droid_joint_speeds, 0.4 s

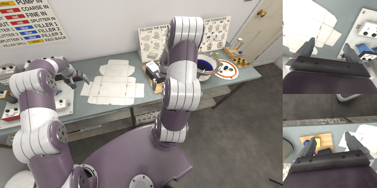R joints 33 19 26 109 -2 26 -24, 343 -375 203, -2 -1 -100, 13 99 -1, 94. L joints -9 53 7 66 2 43 -7, 617 92 211, 18 -5 -98, 26 97 -1, 94. Torso joints 795. Base. Head -29 58. Camera 3 -35 856, 46 -25 -85, -49 -87 0

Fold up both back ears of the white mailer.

[-0.68, 0.27, -0.12, -0.38, -0.04, 0.22, 0.87, 0.00, 0.04, 0.07, -0.03, -0.10, 0.04, 0.03, -0.09, 0.00, 0.000, 0.000, 0.000, 0.000, 0.00, 0.00]
